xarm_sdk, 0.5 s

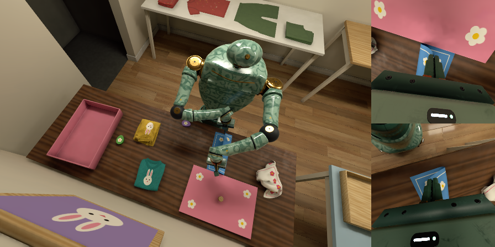R 292 92 94, 0 30 -96, -2 95 30, 2. L 576 96 93, 11 29 -95, 2 -96 -29, 2. Base. Camera 821 -85 1124, -41 -10 -90, -32 95 5
right.set_servo_cartesian([292.4, 91.9, 94.5, 162.8, 0.1, -179.0])
right.set_gripper_position(15)
left.set_servo_cartesian([575.5, 95.9, 92.8, -163.1, -6.7, -0.5])
left.set_gripper_position(14)
base.move(0.0, 0.0, 0.0)

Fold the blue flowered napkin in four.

right.set_servo_cartesian([291.8, 87.6, 166.4, 162.6, 0.2, -179.1])
right.set_gripper_position(45)
left.set_servo_cartesian([576.4, 92.1, 165.0, -162.8, -6.4, -0.6])
left.set_gripper_position(39)
base.move(0.0, 0.2, 0.0)
